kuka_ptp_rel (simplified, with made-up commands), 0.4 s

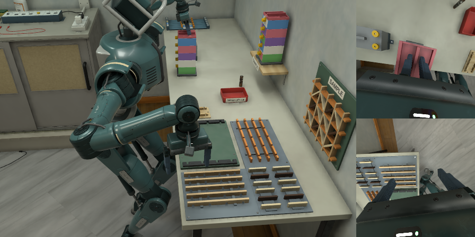R joints 116 91 -95 104 -85 110 -101, 343 -488 246, 0 0 -100, -90 -43 -1, 110. L joints 91 130 -68 119 100 -96 2, 189 555 253, 25 5 -97, 20 -98 0, 19. Torso joints 367. Base. Camera 453 -1220 960, -15 80 -59, 98 18 -1

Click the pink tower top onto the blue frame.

R: PTP_REL {A1 0.10, A2 -0.05, A3 0.13, A4 -0.05, A5 0.06, A6 0.22, A7 0.02}
L: PTP_REL {A1 -8.93, A2 2.85, A3 10.47, A4 -8.49, A5 6.36, A6 -6.97, A7 -7.78}
SET_torso({t1 -1.2})
